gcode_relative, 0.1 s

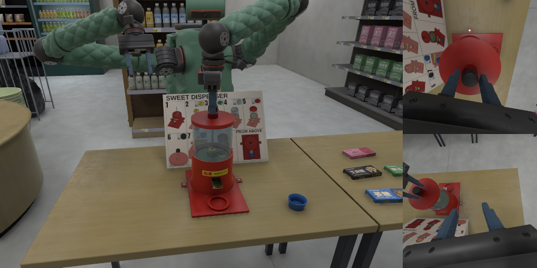R 664 -430 392, 57 1 -82, 2 -100 0, 50. L 790 -229 290, 0 0 -100, 91 -41 0, 41. Camera 1517 -506 556, -86 28 -42, 31 95 -1

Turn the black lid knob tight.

T2 G91 G1 X-0.2 Y-0.5 Z0.1 A0.4 B0.2 C7.3 S11.6
